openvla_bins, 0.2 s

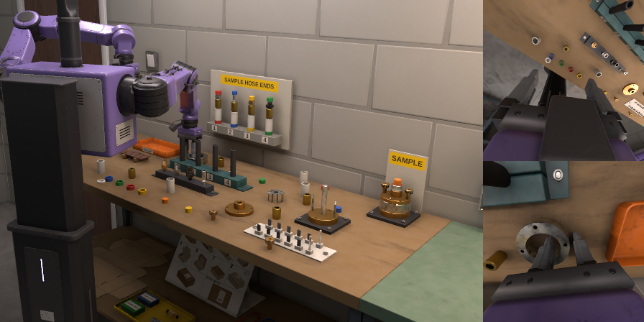R -217 -25 2150, -2 96 29, -82 -18 54, 38. L -418 -229 1841, -2 95 30, 96 10 -26, 94. Base. Camera 646, 2 -95 -30

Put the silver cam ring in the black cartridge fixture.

128 128 128 128 128 128 104 128 128 128 128 128 128 255 128 128 128
